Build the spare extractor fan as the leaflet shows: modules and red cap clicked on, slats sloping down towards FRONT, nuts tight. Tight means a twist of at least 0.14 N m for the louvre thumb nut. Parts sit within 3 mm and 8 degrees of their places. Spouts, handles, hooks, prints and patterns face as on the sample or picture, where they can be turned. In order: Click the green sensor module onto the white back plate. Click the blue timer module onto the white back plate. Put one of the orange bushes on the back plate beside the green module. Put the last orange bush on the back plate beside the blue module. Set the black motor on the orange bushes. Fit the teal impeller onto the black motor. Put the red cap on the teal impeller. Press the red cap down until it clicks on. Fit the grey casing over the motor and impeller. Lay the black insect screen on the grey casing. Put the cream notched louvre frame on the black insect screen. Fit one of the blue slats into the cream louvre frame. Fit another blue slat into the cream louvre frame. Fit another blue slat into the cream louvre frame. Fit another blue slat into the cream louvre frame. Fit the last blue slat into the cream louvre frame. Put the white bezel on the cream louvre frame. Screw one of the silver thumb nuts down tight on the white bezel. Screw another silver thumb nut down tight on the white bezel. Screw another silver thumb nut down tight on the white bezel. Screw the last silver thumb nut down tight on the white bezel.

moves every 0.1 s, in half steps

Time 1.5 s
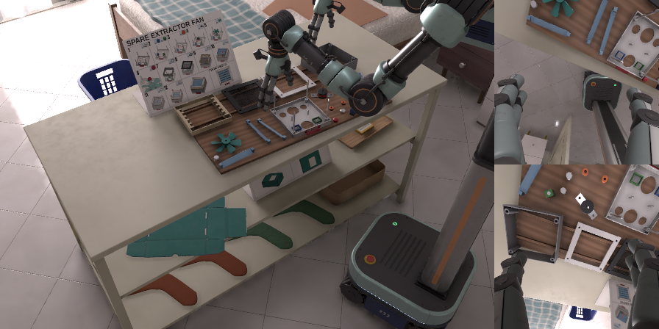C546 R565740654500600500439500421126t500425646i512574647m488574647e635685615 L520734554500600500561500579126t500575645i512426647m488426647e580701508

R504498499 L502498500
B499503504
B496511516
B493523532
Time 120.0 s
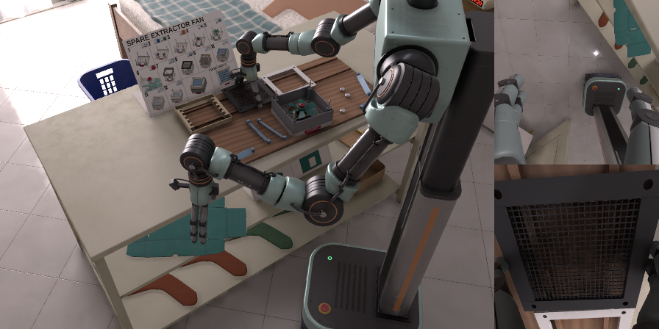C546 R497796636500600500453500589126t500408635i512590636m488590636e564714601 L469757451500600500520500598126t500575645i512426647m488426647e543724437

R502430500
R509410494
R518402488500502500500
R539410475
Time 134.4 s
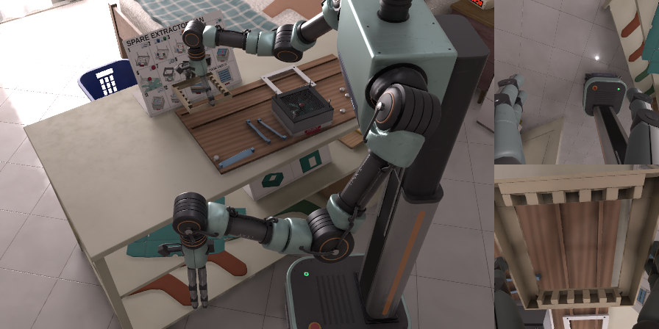C546 R454770608501600501451500587126t500408634i512590636m488590636e532712591 L469757407501600500494500600126t500575645i512426647m488426647e544724412

B477489500
B470485500
B462482500
B456480500
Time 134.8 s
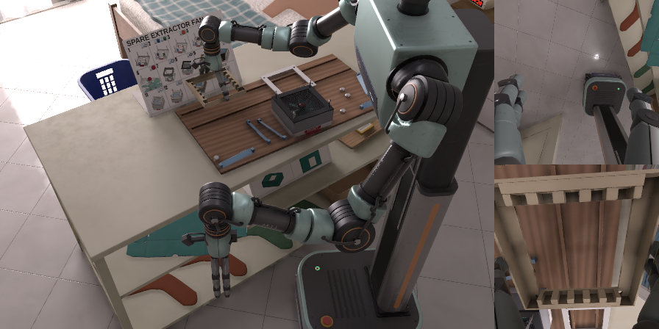C546 R468770616500600501451500587126t500408634i512590636m488590636e545712598 L483757415500600500494500600126t500575645i512426647m488426647e557724418

B451477500
B446474500
B443473500
B439472499
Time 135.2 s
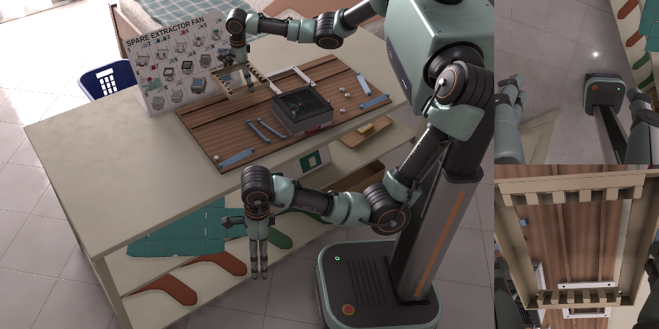C546 R491770628500600501451500587126t500408634i512590636m488590636e567712610 L506757427500600500494500600126t500575645i512426647m488426647e578724430

B437471499
B437470500
B437470500
B437470500
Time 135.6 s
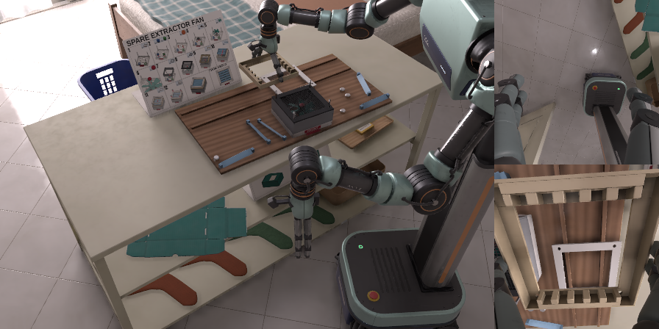C546 R519770643500600500451500587126t500408634i512590636m488590636e594712625 L533756442500600500495500600126t500575645i512426647m488426647e605724445

B440472500
B441472500
B446474500
B452477500
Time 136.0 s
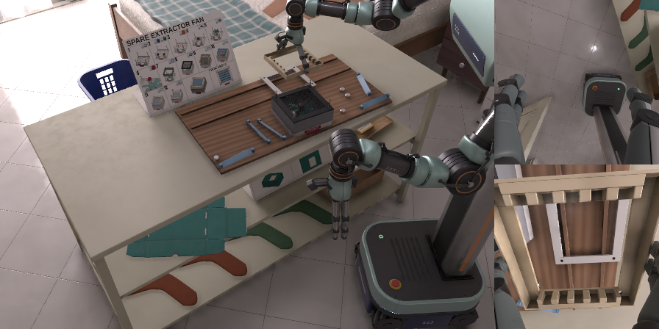C546 R540770655500600500451500587126t500408634i512590636m488590636e618712638 L555756454500600500495500600126t500575645i512426647m488426647e629724458

B456480500
B464483500
B471486500
B478489500
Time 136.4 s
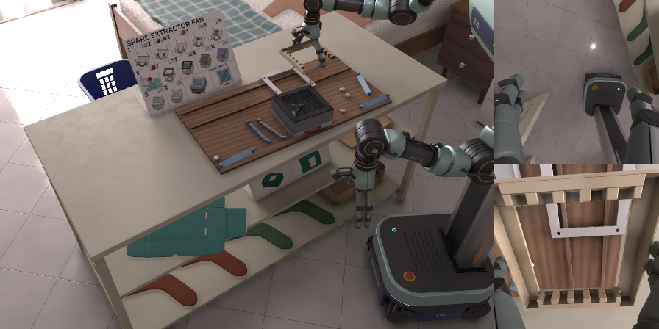C546 R557770664500600500451500587126t500408634i512590636m488590636e634712646 L572756463500600500495500600126t500575645i512426647m488426647e645724467

Rt500510506i500490506 B485493499
B492497499
hold
hold
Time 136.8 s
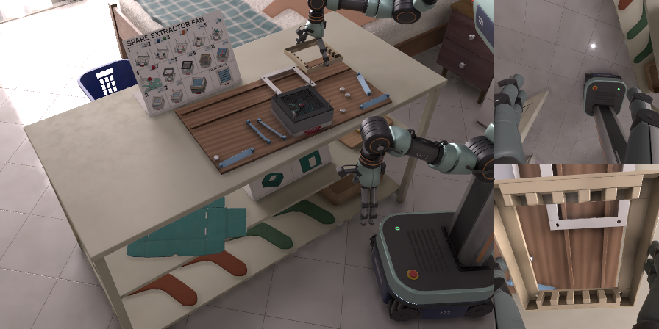C546 R560770666500600500451500587126t500408634i512590637m488590636e638712649 L574756465500600500495500600126t500575645i512426647m488426647e649724469

hold
Rt500511506i500492504
hold
hold
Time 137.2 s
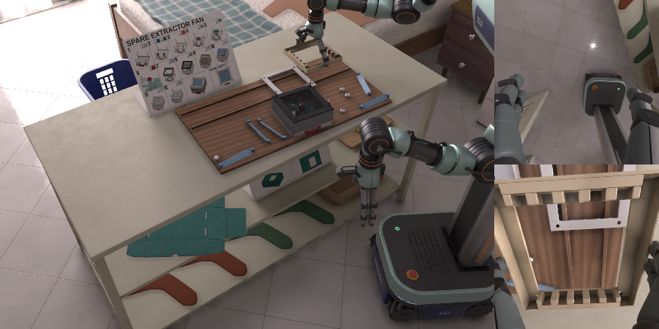C546 R560770665500600500451500587126t500408634i512590636m488590636e638712649 L574757464500600500495500600126t500575645i512426647m488426647e650724469

hold
hold
hold
R501488494
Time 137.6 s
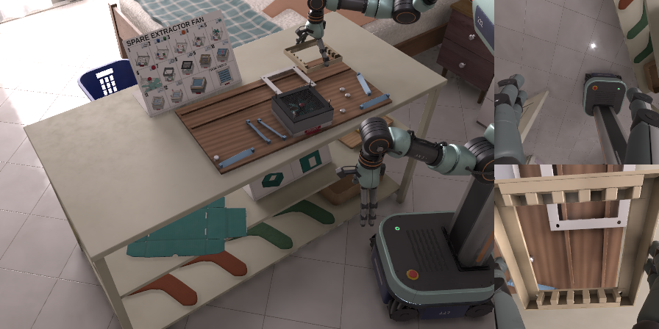C546 R560770665500600500451500587126t500408634i512590636m488590636e638712649 L574757464500600500495500600126t500575645i512426647m488426647e650724469

R501480487
R497474470
R491476449500502500500
R483480424
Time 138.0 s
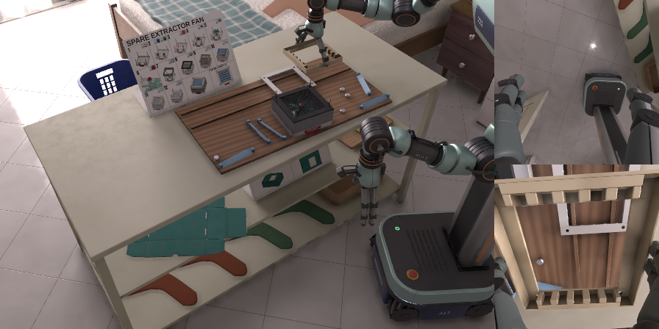C546 R559766659500600500452500588126t500408634i512590636m488590636e637713646 L574756465500600500495500600126t500575645i512426647m488426647e650724469

R479488406500502500500
R479494394500504500500
R478498392
R477500388500502500500
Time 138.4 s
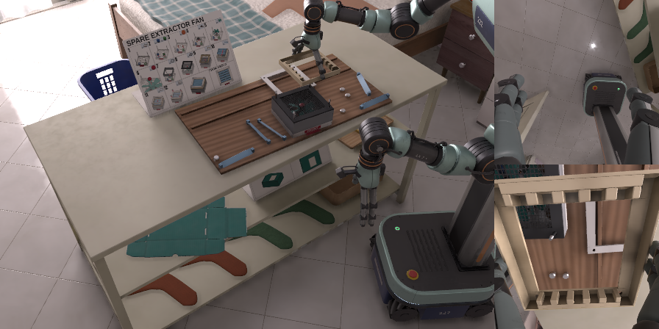C546 R553765635500600501454499589126t500408634i512590636m488590636e633717632 L574757464500600500495500600126t500575645i512426647m488426647e650724469

R476502391500502500500 L504498499
R476504393500504500500
R478504400
R483508416498502500500
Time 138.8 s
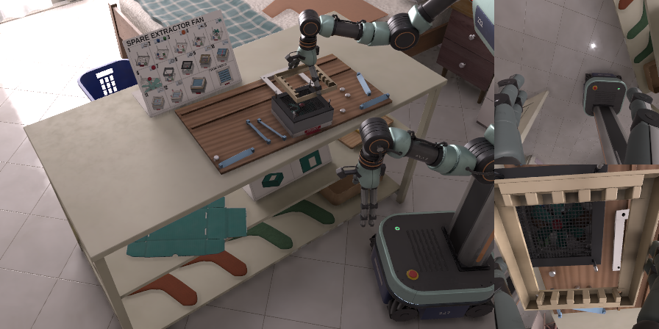C546 R548766613500600501455500589126t500408634i512590636m488590636e628717615 L574757464500600500495500600126t500575645i512426647m488426647e650724469

R487510433
R493510459
R497508478
R502506489
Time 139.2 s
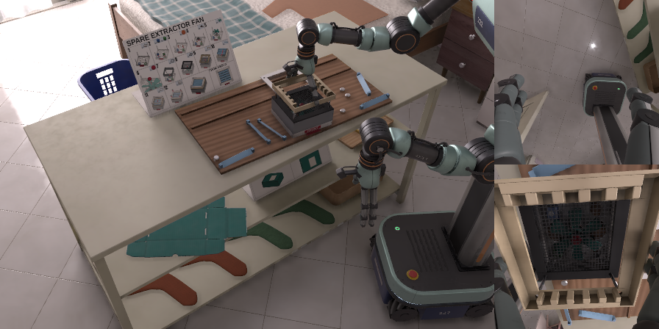C546 R546769605500600500456500590126t500408634i512590636m488590636e626716608 L574757464500600500495500600126t500575645i512426647m488426647e650724469

hold
R502498502
Rt500512507
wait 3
R503498503
hold
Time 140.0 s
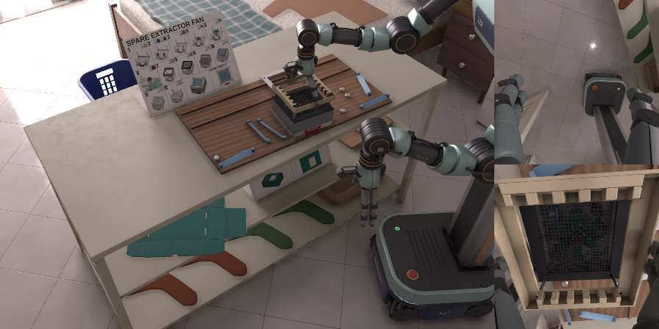C546 R546769604500600500456500590126t500408634i512590636m488590636e626716608 L574757464500600500495500600126t500575645i512426647m488426647e650724469

R502496502500502500500
hold
hold
R502500500
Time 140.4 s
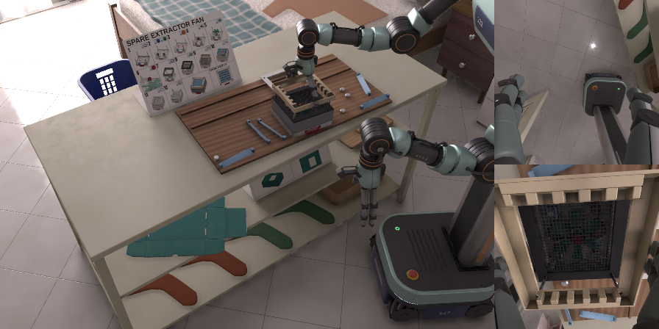C546 R546769605500600500457500590126t500408634i512590636m488590636e626716608 L574757464500600500495500600126t500575645i512426647m488426647e650724469

R502502500
R502506500
R502508502
R502508502
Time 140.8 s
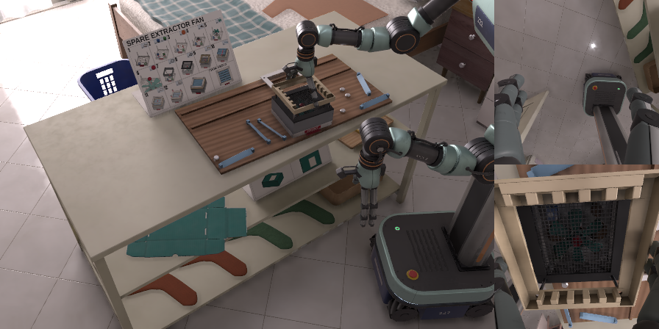C546 R546771605500600500456500590126t500408634i512590636m488590636e626716608 L574757464500600500495500600126t500575645i512426647m488426647e650724469

R502508502
R502510500
R502510500
R502508502
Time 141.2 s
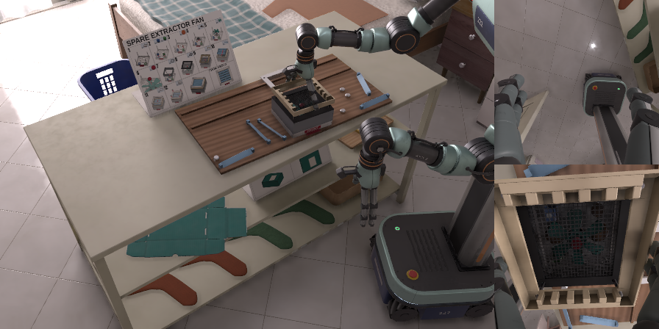C546 R546773605500600500456500590126t500408634i512590636m488590636e626716608 L574757464500600500495500600126t500575645i512426647m488426647e650724469

R502508502
R504508501
R504508499
R502510500
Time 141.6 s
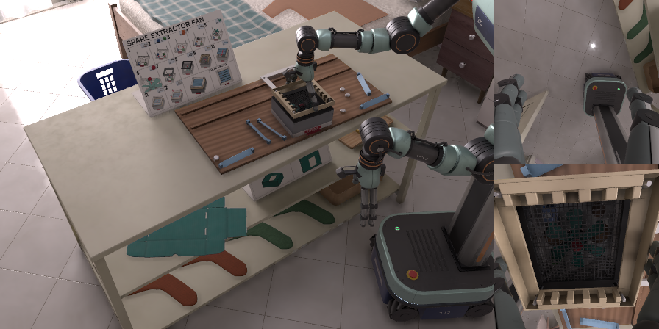C546 R546776605500600500456500590126t500408634i512590636m488590636e626716608 L574757464500600500495500600126t500575645i512426647m488426647e650724469

R502510502
R502508502
R502508502
R502508500
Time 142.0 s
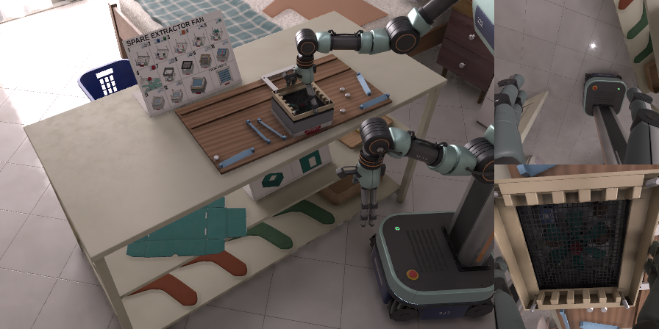C546 R546778605500600500456500590126t500408634i512590636m488590636e626716608 L574757464500600500495500600126t500575645i512426647m488426647e650724469

hold
hold
R502498502
hold
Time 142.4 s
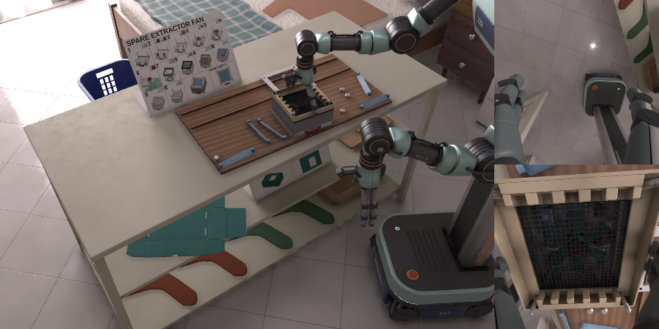C546 R546779605500600500456500590126t500408634i512590636m488590636e625716608 L574757464500600500495500600126t500575645i512426647m488426647e650724469

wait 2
Rt500507504i500496502m500495503
Rt500501500i500499500m500499500
Rt500499499i500501499m500501499
Rt500497498i500503499m500503499
Rt500496497i500504498m500504498
Rt500496497i500505498m500505498
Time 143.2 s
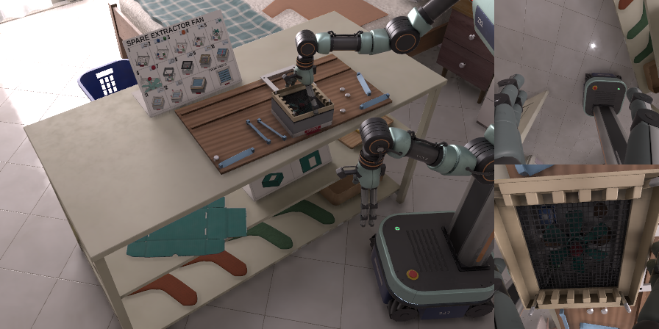C546 R546779605500600500456500590126t500404631i512594634m488594634e626716608 L574757464500600500495500600126t500575645i512426647m488426647e650724469

Ri500504497m500503498
Ri500502498
R502492502i500501499m500501499
R504482501
R511470506
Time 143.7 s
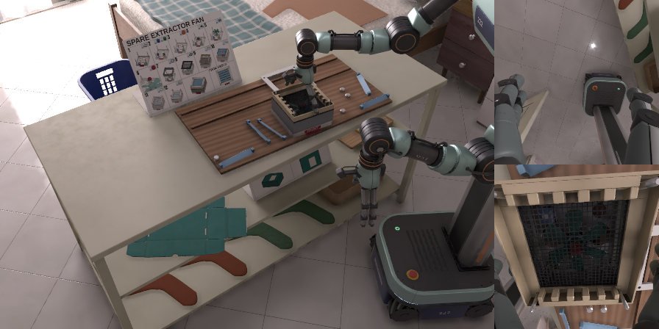C546 R546778605500600500456500590126t500402630i512597632m488597632e626716608 L574757464500600500495500600126t500575645i512426647m488426647e650724469

R526460517502504498500
R546460533501508496500
R568474548501512496500
R585494561501512494500
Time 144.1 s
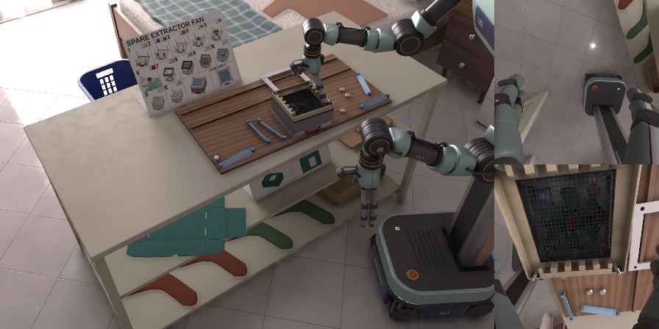C546 R552771609502600501460500592126t500402630i512597632m488597632e633721613 L574757464500600500495500600126t500575645i512426647m488426647e650724469

R593512567502512491500
R591522568502514491500t500507505i500492505m500492505
R593528567502514491500i500488508m500489508
R593530567503514493500t500507505m500490507
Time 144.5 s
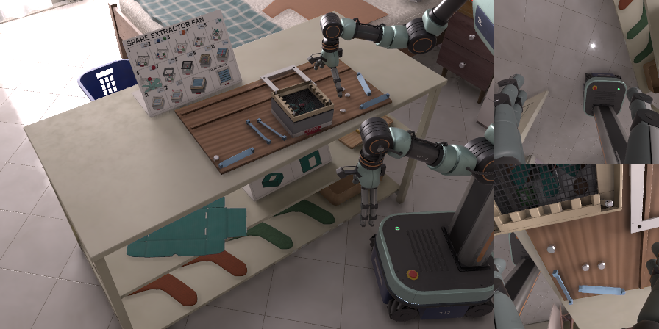C546 R572774624507600502470500595126t500405632i512594634m488594634e649728626 L574757464500600500495500600126t500575645i512426647m488426647e650724469

R590528566503514493500t500504504i500497502m500497502
R590528566503514493500t500504503i500497501m500497501
R588528564503512493500t500501501i500499501m500498501
R588528564503512493500t500503501i500496502m500496502
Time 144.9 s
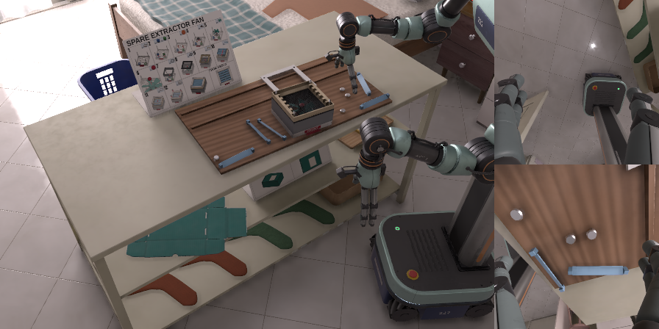C546 R594781640513599503480499598126t500411637i512586639m488586639e666726643 L574757464500600500495500600126t500575645i512426647m488426647e650724469

R588530562503514493500t500502502i500499501m500499501
R580530556501512494500t500503502i500498501m500498501
R568528548501510496500t500506504i500496502m500496502
R549522534503508497500t500501500i500501499m500501499
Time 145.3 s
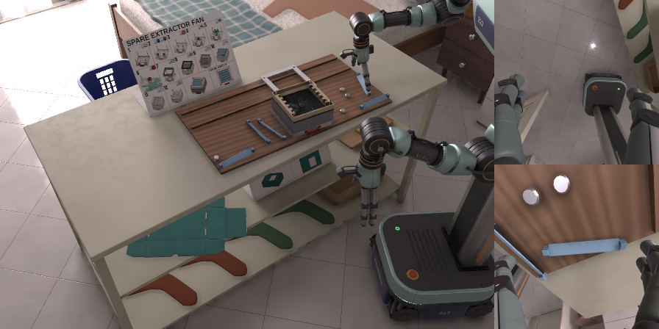C546 R611788652517598503489499599126t500415639i512584640m488584641e679719657 L574757464500600500495500600126t500575645i512426647m488426647e649724469

R531520520502504498500t500499499i500502499m500502499
R517514511500502498500
hold
hold
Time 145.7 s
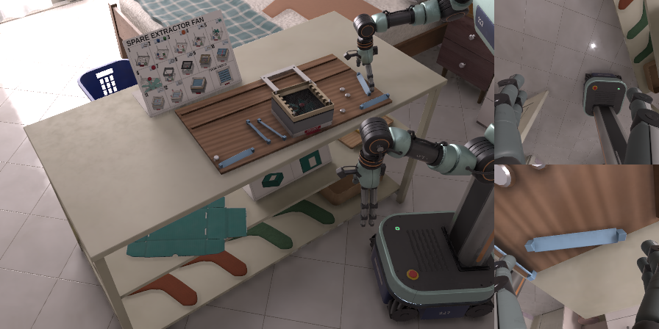C546 R615791655519598503491499600126t500414638i512586639m488585640e682717659 L574757464500600500495500600126t500575645i512426647m488426647e649724469

R502498500
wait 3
R502498498
hold
R502498498
hold
hold
R502504498
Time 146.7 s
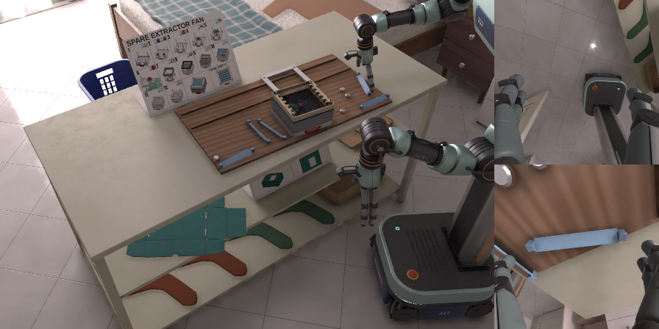C546 R615791655519598503491498600126t500414638i512586639m488585640e682717659 L574757464500600500495500600126t500575645i512426647m488426647e649724469

R500512498
R500520498
R502524500
R502520500
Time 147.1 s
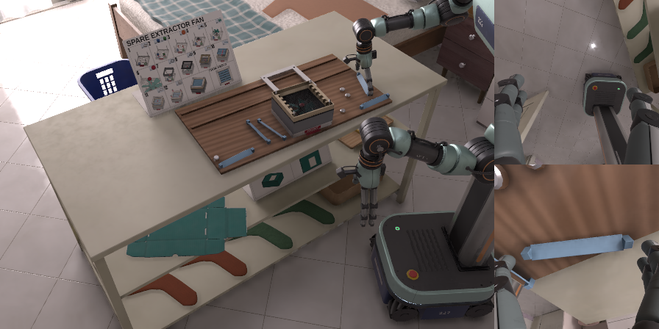C546 R615796655519598503491499600126t500414638i512586639m488585640e681719656 L574757464500600500495500600126t500575645i512426647m488426647e649724469

R502512500
hold
R502500500
Rt500502502i500496503m500496503
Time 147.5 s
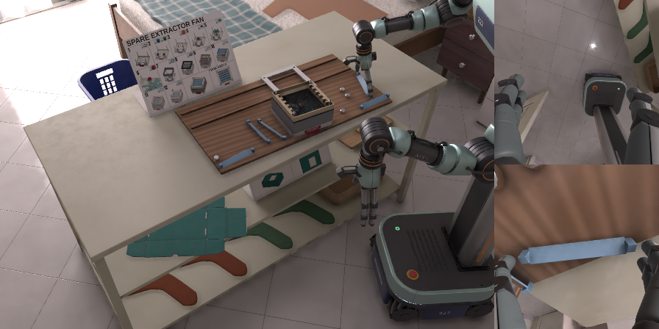C546 R615797655519598503491499600126t500414638i512586639m488585640e681720655 L574757464500600500495500600126t500575645i512426647m488426647e649724469

Rt500510507i500488507m500488507
Rt500511507i500488507
Rt500507504i500499501m500499501
Rt500502501i500498501m500499500
Rt500505501i500494502m500498500
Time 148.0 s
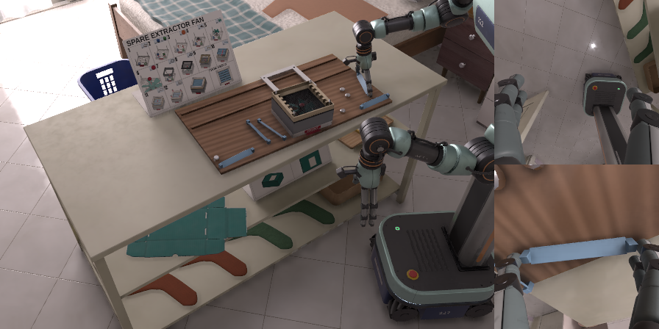C546 R614797655518598503491499600126t500420643i512580643m488577645e681720655 L574757464500600500495500600126t500575645i512426647m488426647e649724469

Ri500491503
Rt500507503i500490504m500494502
Rt500509504i500489505m500494503
hold
hold
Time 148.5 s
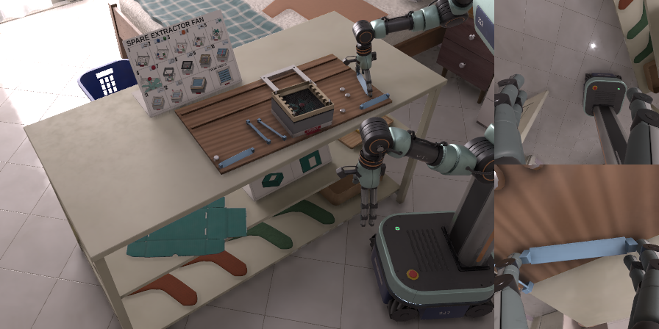C546 R614797655518598503491499600126t500421643i512579644m488571647e681720655 L574757464500600500495500600126t500575645i512426647m488426647e649724469

R502488500i500488505
R502474500
R502456500500492500500
R502440498500482500500
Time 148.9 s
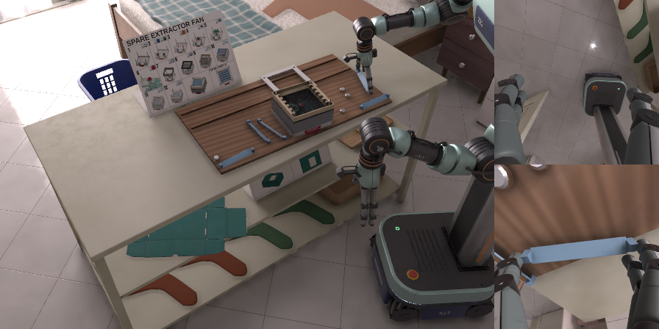C546 R614792655518598504489498599126t500422644i512580644m488569648e682718658 L574757464500600500495500600126t500575645i512426647m488426647e649724469

R492422493500468500500
R480414484500454500500t500506503
R454416469502442500500
R430432454502438500500
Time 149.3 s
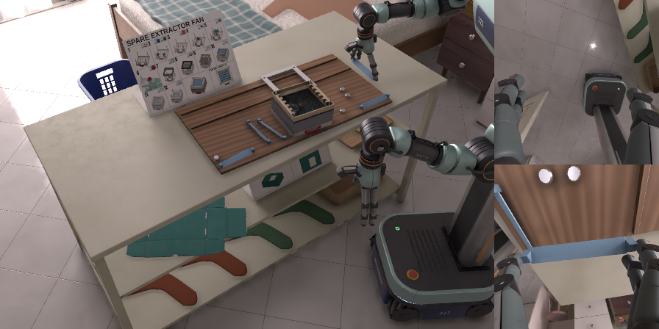C546 R609775652516598510458498591126t500421644i512579644m488569648e678716660 L575756464500600500495500600126t500575645i512426647m488426647e649724469

R414454443500438498500
R406470439500436498500
R404482437502436500500
R404488437502436502500
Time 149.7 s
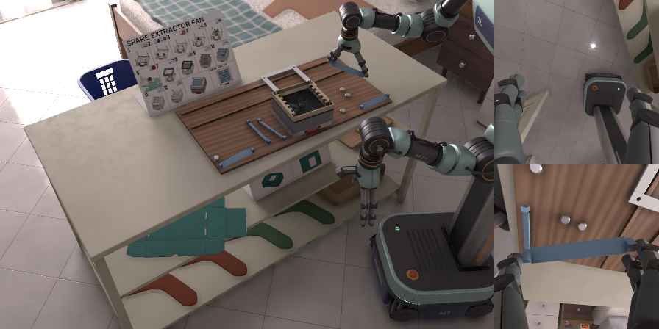C546 R589768639511598516421498562126t500421644i512579644m488569648e661728637 L574757464500600500495500600126t500575645i512426647m488426647e649724469

R406492439502436500500
R407492441502434500500
R405492439500434502500
R405492441500436502500
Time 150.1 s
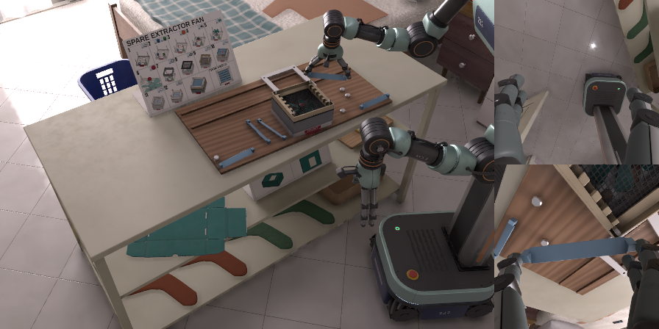C546 R571767628503598520403499524126t500421644i512579644m488569648e644727617 L574757464500600500495500600126t500575645i512426647m488426647e650724469

R405496441500438500500
R412502444500440500500
R426510453500448502500
R443516464500458502500
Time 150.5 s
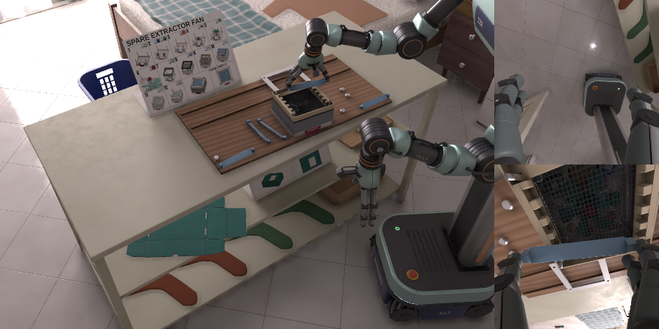C546 R550767615495598520402499479126t500421644i512579644m488569648e631720607 L574757464500600500495500600126t500575645i512426647m488426647e650724469

R467518479500474502500
R483518489500486502500
R498512498
hold
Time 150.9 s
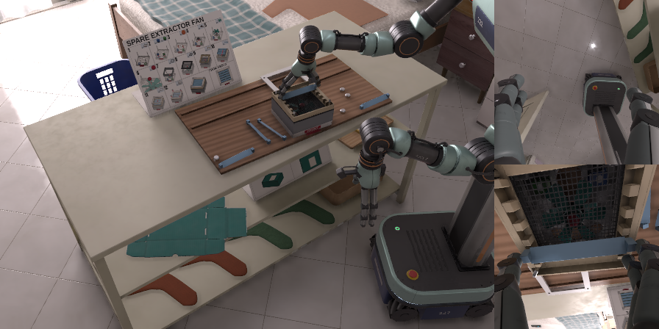C546 R543771610491598519407499462126t500421644i512579644m488569648e628718604 L574757464500600500495500600126t500575645i512426647m488426647e650724469

hold
R502498502i500487505
hold
R502500502498500502500
R502502502499502504500
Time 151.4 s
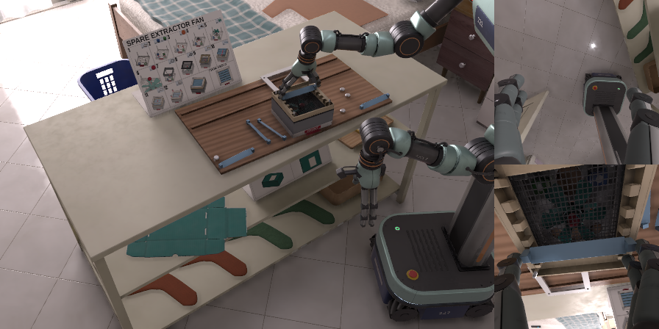C546 R543772611490598518407498462126t500421644i512579644m488569648e628718605 L574757464500600500495500600126t500575645i512426647m488426647e650724469

R502504502499502504500
R502504500
R502502502
R505500503
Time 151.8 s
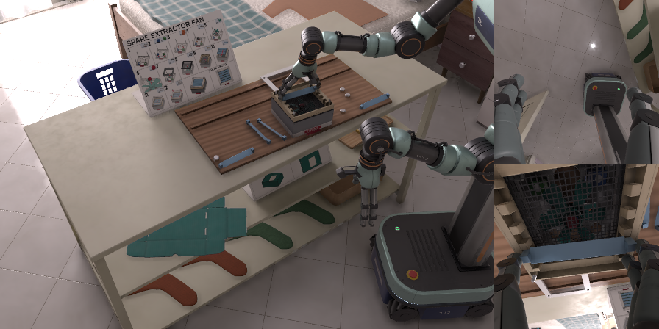C546 R543773611489598518407496463126t500421644i512579644m488569648e629719605 L574757464500600500495500600126t500575645i512426647m488426647e650724469

R505502503502500498500
R502502502503500495500
hold
R502498500
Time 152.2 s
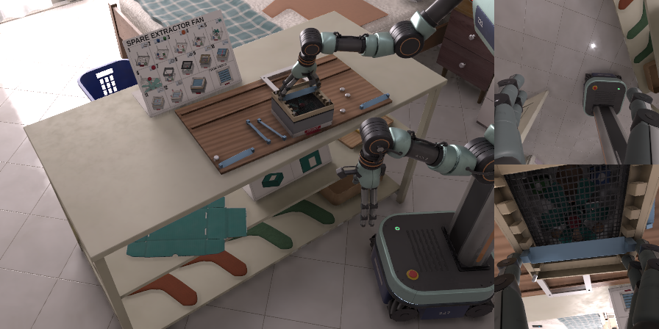C546 R543774611491598520407499463126t500421644i512579644m488569648e628718605 L574757464500600500495500600126t500575645i512426647m488426647e650724469

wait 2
Rt500505502i500490504
Rt500502501i500497502
Rt500499500i500501500m500501500
Rt500498499i500502499m500503500
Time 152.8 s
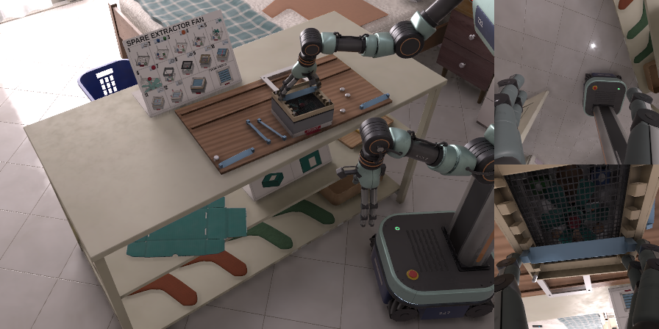C546 R543774611491598519407499463126t500420643i512580644m488569648e629718605 L574757464500600500495500600126t500575645i512426647m488426647e650724469

Rt500497498i500503498m500504499
Rt500496497i500504497m500505498
Rt500496497i500504497m500509495
Rt500498498i500501499m500509495
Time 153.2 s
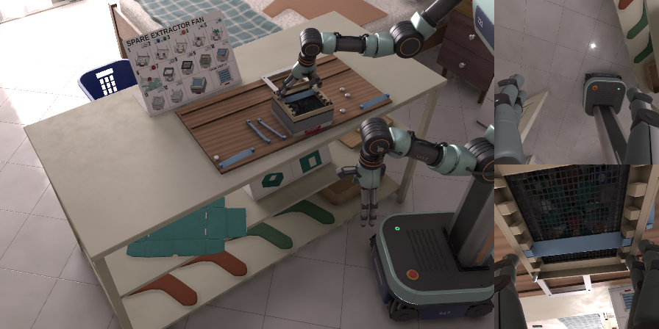C546 R543774611491598519407499463126t500416641i512584642m488575646e629718605 L574757464500600500495500600126t500575645i512426647m488426647e650724469

hold
Ri500499500m500504497
Rt500501500i500499500
Ri500499500
Rt500501501
